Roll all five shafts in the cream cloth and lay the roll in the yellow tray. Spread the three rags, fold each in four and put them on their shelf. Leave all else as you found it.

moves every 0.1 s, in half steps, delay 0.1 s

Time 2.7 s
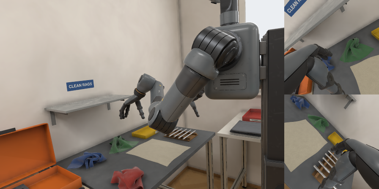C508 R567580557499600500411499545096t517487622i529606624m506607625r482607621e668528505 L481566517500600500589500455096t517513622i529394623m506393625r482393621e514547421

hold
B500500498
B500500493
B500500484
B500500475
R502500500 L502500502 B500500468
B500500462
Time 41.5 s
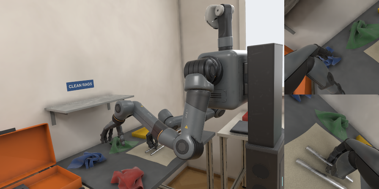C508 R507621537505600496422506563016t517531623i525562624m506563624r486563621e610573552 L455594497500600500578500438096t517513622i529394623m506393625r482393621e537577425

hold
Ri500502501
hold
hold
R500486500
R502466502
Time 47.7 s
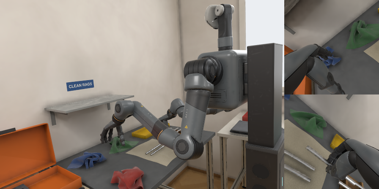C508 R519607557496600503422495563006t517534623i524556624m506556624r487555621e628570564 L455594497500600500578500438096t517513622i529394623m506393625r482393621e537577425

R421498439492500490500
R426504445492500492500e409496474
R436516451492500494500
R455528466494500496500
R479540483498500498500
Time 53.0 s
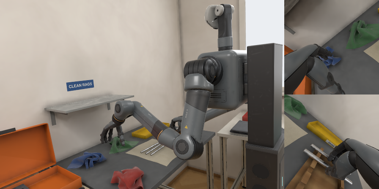C508 R549617591479596517426472561018t517530624i525564625m506564624r486564621e665558565 L455594497500600500578500438096t517513622i529394623m506393625r482393621e537577425

R500510498e498500502
hold
hold
R500500502t500504500i500496500m500498501r500497500
Rt500506500i499494500m500496501r500495500
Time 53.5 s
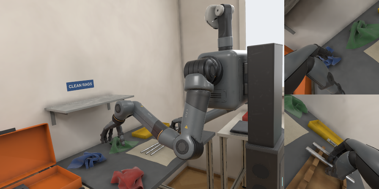C508 R549619591479596517426473561017t517530624i525564625m506564624r486564621e665558565 L455594497500600500578500438096t517513622i529394623m506393625r482393621e537577425

Rt500506500i499494500m500495500r500495500
Rt500501499i499493499m500494499r500495500
Rt500500499i500498499m500494499r500495500
Rt500504499i500497499m500499500r501494500
Rt501516496i500494498m500499499
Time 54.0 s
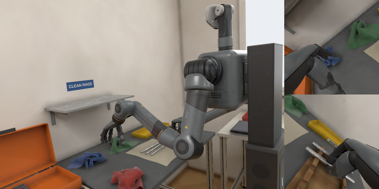C508 R549619591479596517426472561009t517531624i524557625m506557625r487556621e665558565 L455594497500600500578500438096t517513622i529394623m506393625r482393621e537577425

Rt503527491i499488496m500497498r500497499
Rt504532486i499484493m500493496r500494498
Rt504531487
Rt504530487r501494497
Rm500494497r501493497
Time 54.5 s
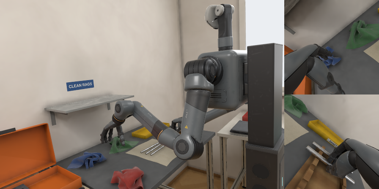C508 R549619591479596517425472561006t517534624i524556625m506557624r487556622e665558565 L455594497500600500578500438096t517513622i529394623m506393625r482393621e537577425

R500500500
R500498500r500494497
R500486500
R500472500
R498458498
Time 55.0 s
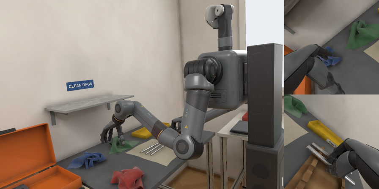C508 R549615591479596517426473561006t517535624i524557625m506557624r487555621e666557566 L455594497500600500578500438096t517513622i529394623m506393625r482393621e537577425

R492448494t504529487i499483493r500496498
R473450479496500496500
R451462464494500494500
R434480451492498492500e429526517
R424494443492498490500e413532512
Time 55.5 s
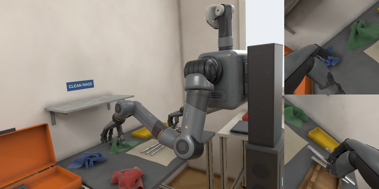C508 R540606584482598513424478561006t517535624i524557625m506557624r487555621e657559570 L456593497500600500578500438096t517513622i529394623m506393625r482393621e537577425

R420500441493498488500e406536504
R421500439490498490500e402532496
R423500439490498490500e402526490
R423500439492498490500e403520486
R423500439492498490500e401514482
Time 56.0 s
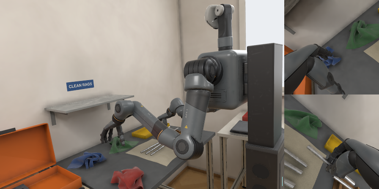C508 R517607565494600505421492561006t517535624i524557625m506557624r487555621e630566569 L455594497500600500578500438096t517513622i529394623m506393625r482393621e537577425

R422500441490500490500e403508478
R422500441490500492500e403502474
R424502443492498492500e407496470
R434510449492498492500e419492469
R448522458494498494500e437492471
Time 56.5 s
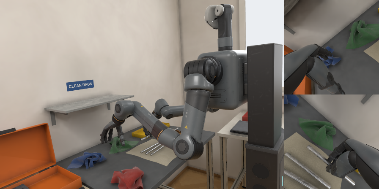C508 R499608551503600498421504561006t517535624i524557625m506557624r487555621e605567561 L455594497500600500578500438096t517513622i529394623m506393625r482393621e537577425

R469534475496500496500
R488542491
R500536500
R502528502
R502520500
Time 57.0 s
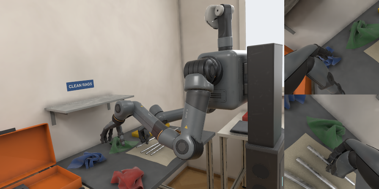C508 R494618548505600496421507561006t517535624i524557625m506557624r487555621e600567557 L455594497500600500578500438096t517513622i529394623m506393625r482393621e537577425

R502514498
R502510496
R504508496
R508504494
R512502493
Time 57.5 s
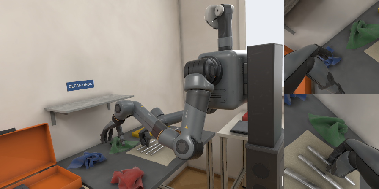C508 R495621547505600496421506560006t517535624i524557625m506557624r487555621e601568556 L455594497500600500578500438096t517513622i529394623m506393625r482393621e537577425

R512500491
R510500490t503528488
hold
hold
hold
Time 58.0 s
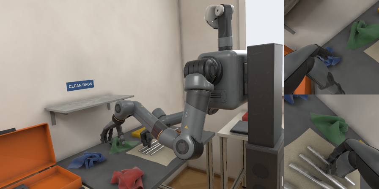C508 R497621545505600496421506561006t517535624i524557625m506557624r487555621e603569556 L455594497500600500578500438096t517513622i529394623m506393625r482393621e537577425

hold
R508498496
R514496493
R516498491502500500500
R516500489
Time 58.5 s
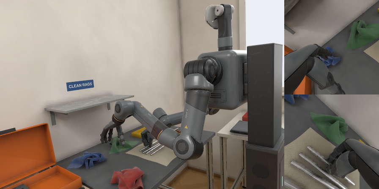C508 R500621544505600497421506561006t517535624i524557625m506557624r487555621e605570556 L455594497500600500578500438096t517513622i529394623m506393625r482393621e537577425

R516500489
R514498489
R514500489
R514500489
R514500489e510500504
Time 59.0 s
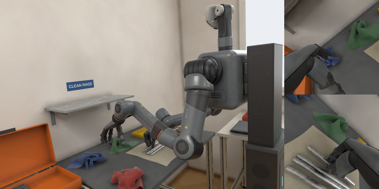C508 R504621541505600497421506561006t517535624i524557625m506557624r487555621e608571555 L455594497500600500578500438096t517513622i529394623m506393625r482393621e537577425

R514498489
R514500489t502528488i499482492m500495498
R514500489
R508500492
hold
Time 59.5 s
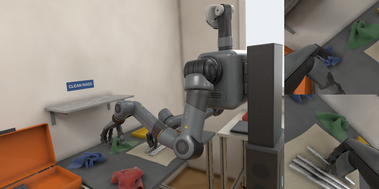C508 R507621538505600497421506561006t517535624i524557625m506557624r487556621e611572556 L455594497500600500578500438096t517513622i529394623m506393625r482393621e537577425

hold
hold
hold
hold
R508498502
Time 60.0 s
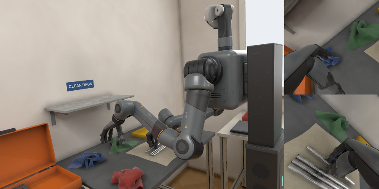C508 R507621538505600497421506561006t517535624i524557625m506557624r487556621e610572556 L455594497500600500578500438096t517513622i529394623m506393625r482393621e537577425

R516498503
R520500501500498500500
R520500499
R518500495
R516500493
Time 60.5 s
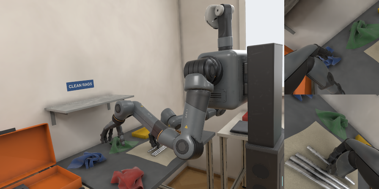C508 R512621538505600497420506560006t517535624i524557625m506557624r487556621e615572556 L455594497500600500578500438096t517513622i529394623m506393625r482393621e537577425

R516500489
R517500487
R515500487
R515498487
R514498489
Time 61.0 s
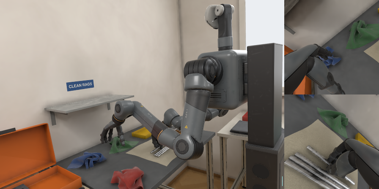C508 R516621535504600497420506560006t517535624i524557625m506557624r487556621e618573556 L455594497500600500578500438096t517513622i529394623m506393625r482393621e537577425

R514500489
R514500489
R514500489
hold
hold
